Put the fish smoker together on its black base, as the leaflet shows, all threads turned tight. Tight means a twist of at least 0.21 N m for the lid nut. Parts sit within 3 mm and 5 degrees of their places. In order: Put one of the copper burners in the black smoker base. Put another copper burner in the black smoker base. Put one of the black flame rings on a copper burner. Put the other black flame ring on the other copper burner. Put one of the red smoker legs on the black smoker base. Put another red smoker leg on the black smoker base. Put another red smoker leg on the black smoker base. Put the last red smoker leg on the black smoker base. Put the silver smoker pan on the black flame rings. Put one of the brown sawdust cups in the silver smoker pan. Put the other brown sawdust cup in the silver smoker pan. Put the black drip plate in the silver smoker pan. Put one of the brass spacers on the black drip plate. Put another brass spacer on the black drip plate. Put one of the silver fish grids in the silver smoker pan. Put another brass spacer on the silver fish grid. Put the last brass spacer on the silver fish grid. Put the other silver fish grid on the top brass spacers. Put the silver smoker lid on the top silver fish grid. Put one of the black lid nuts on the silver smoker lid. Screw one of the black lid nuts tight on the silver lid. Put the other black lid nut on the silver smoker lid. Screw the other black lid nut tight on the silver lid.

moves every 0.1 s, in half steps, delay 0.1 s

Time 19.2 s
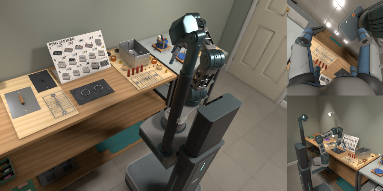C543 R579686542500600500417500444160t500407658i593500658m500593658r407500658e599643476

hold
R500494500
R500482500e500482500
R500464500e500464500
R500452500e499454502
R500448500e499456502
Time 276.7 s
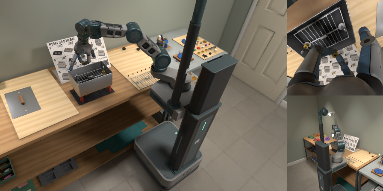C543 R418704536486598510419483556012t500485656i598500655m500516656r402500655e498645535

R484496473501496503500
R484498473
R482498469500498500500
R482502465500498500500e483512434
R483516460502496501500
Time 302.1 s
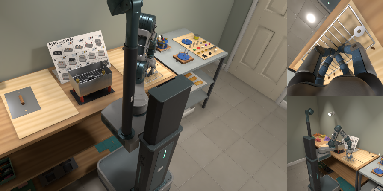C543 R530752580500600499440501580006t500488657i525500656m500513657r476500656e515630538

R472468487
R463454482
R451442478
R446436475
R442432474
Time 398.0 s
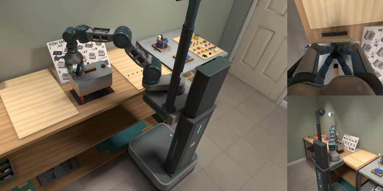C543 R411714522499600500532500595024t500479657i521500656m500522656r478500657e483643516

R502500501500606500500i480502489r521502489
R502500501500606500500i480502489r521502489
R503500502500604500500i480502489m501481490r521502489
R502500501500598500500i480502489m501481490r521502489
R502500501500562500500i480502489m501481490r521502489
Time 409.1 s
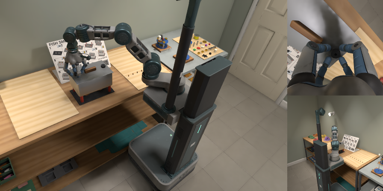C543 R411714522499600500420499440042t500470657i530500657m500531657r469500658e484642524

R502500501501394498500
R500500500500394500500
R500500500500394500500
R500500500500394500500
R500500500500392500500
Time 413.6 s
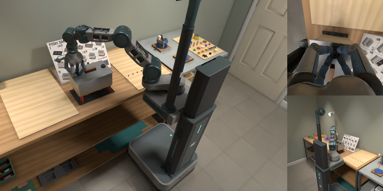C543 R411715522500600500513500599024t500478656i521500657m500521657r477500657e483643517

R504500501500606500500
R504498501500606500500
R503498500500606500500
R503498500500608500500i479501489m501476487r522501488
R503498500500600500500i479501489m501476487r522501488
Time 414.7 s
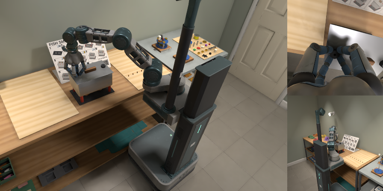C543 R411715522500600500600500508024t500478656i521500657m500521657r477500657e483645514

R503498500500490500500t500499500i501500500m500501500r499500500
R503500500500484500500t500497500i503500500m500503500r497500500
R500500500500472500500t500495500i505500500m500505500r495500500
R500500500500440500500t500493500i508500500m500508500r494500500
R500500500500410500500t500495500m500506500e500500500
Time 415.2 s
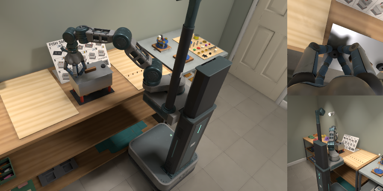C543 R411715522500600500598500521031t500474657i524500657m500524658r474500658e483644514

R500500500500396500500i504500500
R500500500500394500500
R502500501500394500500
R500498503500392500500t500500501
R500498500500392500500
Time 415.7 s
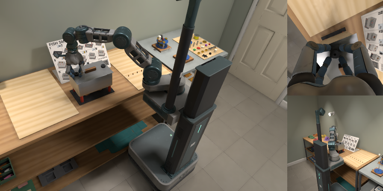C543 R411715522500600500544500590042t500469657i530500657m500530658r470500658e483644516

R500500500500392500500
R500500500500394500500
R500500500500394500500
R500500500500392500500
R502500501500392500500
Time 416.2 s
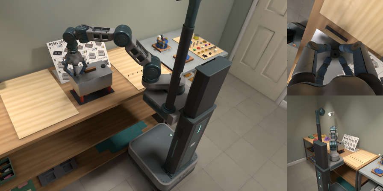C543 R411715522499600500449499586042t500469658i530500657m500530658r469500658e483643519

R502498501500394500500
R500498500500394500500
R500500500501392498500
R500500500501392498500
R500500500500394500500
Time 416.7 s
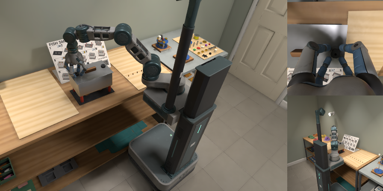C543 R411715522500600500400500505042t500469658i530500657m500530658r469500658e484642522

R500500500500394500500
R500500500500392500500
R501500498500392500500
R502500501500394500500
R502500501500394500500e499500502
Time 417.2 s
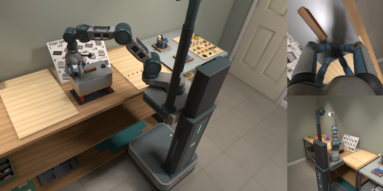C543 R411715522499600500441500419042t500469658i530500657m500530658r469500658e484643525

R500500500500392500500
R500500497500392500500
R499498502500394500500
R500498503502394501500
R500500500502392501500
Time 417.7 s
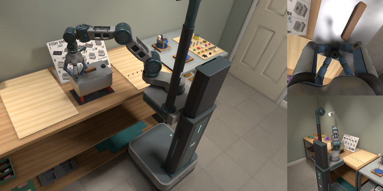C543 R411715522500600500535500406042t500469658i530500657m500530658r469500658e483644527

R501500498500392500500
R500500500500394500500
R502500501500400500500
R500500500500436500500
R500500500
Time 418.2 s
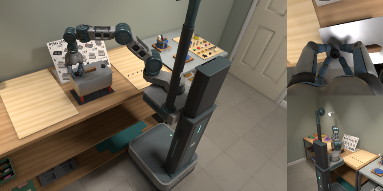C543 R411715522500600500597500475042t500469658i530500657m500530658r469500658e483645529

hold
hold
R502498501500500500500
hold
R500500500500502500500t500506500i495500500m500495500r506500500
R500500500500506500500
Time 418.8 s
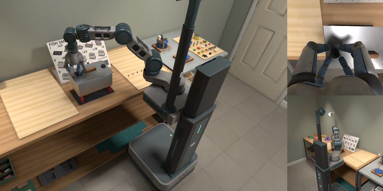C543 R412715522500600500599500486042t500469658i530500657m500530658r469500658e483645529

R500500500500508500500t500506500i495500500m500495500r506500500
R500500500500508500500t500506500i495500500m500495500r506500500
R500500500500512500500t500501500i495500500m500495500r503500500
R502500501500520500500t500500499i495500500m500494500r500500499
R502500501500542500500t500508496i493500496m500492496r510500495
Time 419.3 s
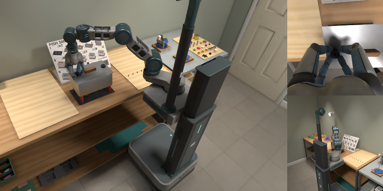C543 R411715522500600500598500478029t500476659i524500658m500524658r476500658e483645529

R500500500500576500500t500514494i485500492m500485492r519500491
R500500500500598500500t500518492i480500489m500479488r526500487
R500498500500606500500t500516493r524500488
R500498500500606500500
R500498500500606500500t500515493m500479489
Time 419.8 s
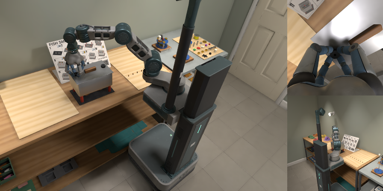C543 R411715522500600500562500421024t500478657i521500656m500522657r478500657e483644528

R500498500500606500500
R502498501500608500500
R500498503500608500500
R500498503500606500500
R500498503500606500500
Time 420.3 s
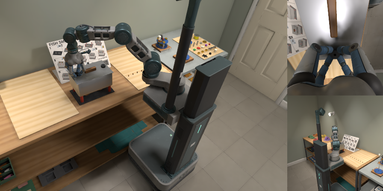C543 R411715522500600500469500405024t500479657i521500656m500522657r478500657e483643525

R502498501500606500500
R502498501500608500500
R500498503500608500500
R500498503499606502500
R502498501499606502500
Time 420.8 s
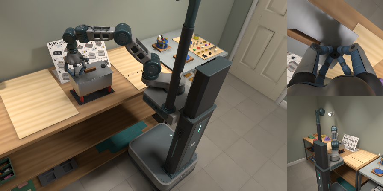C543 R411715522500600501404500473024t500478657i521500657m500522657r478500657e483643523

R502498501500606500500
R502498501500606500500
R502498501500608500500
R503498502499608502500m499479488r522499488
R503498502499606502500e502500484
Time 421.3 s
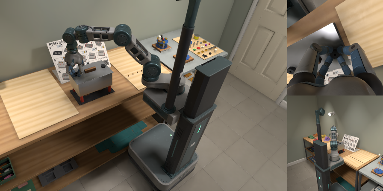C543 R411715522500600501424500565024t500478657i521500657m500522657r478500657e483643520

R502498501500606500500
R502498501500606500500
R502498501500606500500
R502498501500608500500
R502498501500608500500i481499489m499479488
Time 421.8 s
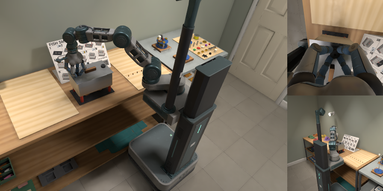C543 R411715522500600500511500599024t500478657i521500657m500521657r478500657e483643517

R502498501500606500500i481499489m499479488r522499488
R502498501502606501500i481499490m499479489r522499489
R502498501502606501500i481499490m499479489r522499489
R502498501500606500500i481499490m499479488r522499488
R502498501500584500500i481499490m498479488r522499488
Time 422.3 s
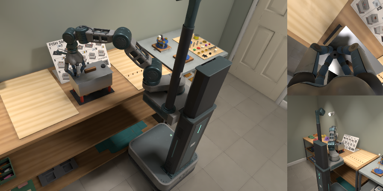C543 R411715522500600500589500546024t500478657i521500656m500521657r478500657e483644515

R500498500500542500500i481499490m498479488r523499488
Ri481499490m498479488r523499488
Ri481499490m498479488r522499488
Ri481499490m498479488r523499488
Rt500507497i490499496m499489495r512499495
R502498501500496500500t500499500i499500500m500499500r500500501
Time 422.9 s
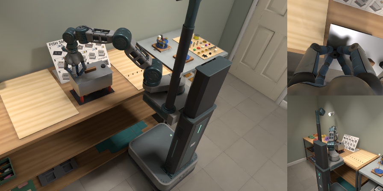C543 R411715522500600500600500510024t500478657i521500656m500521657r478500657e483645514

R502498501500488500500t500498500i502500500m500502500r498500500
R500500500500480500500t500496500i504500500m500504500r496500500
R500500500500456500500t500493500i507500500m500507500r494500499
R500500500500424500500i508500500m500507500r494500499
R502500501502402501500i505500500m500504500r496500500
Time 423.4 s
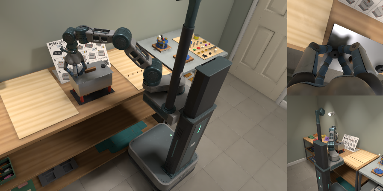C543 R411715522500600500596500527034t500473657i526500657m500526657r473500658e483645515

R503500500502394501500m500502500
R501498498500392500500
R500498500501392498500
R499500502501394498500e498500503
R500500500500394500500
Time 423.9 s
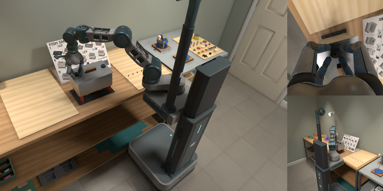C543 R411715522499600500534500594042t500469658i530500657m500531657r469500658e483643517

R500500500500392500500
R502500501500392500500
R502498501500394500500
R500498500500394500500
R500498500500392500500
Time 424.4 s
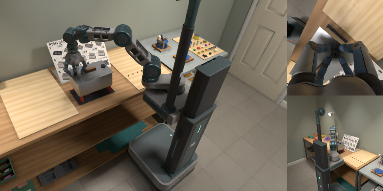C543 R412715522499600500440499580042t500469658i530500657m500531657r469500658e484642519

R500500500501392498500
R500500500501394498500
R500500500500394500500
R500500500500394500500
R502498501500392500500
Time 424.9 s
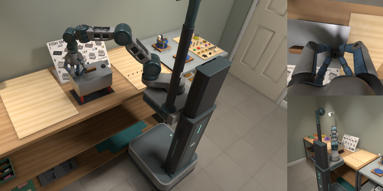C543 R411715522499600500400499495042t500469658i530500657m500531657r469500658e484642522

R500498500500392500500
R500500500500394500500
R500500500501394498500
R500500500501392498500
R500500500500392500500
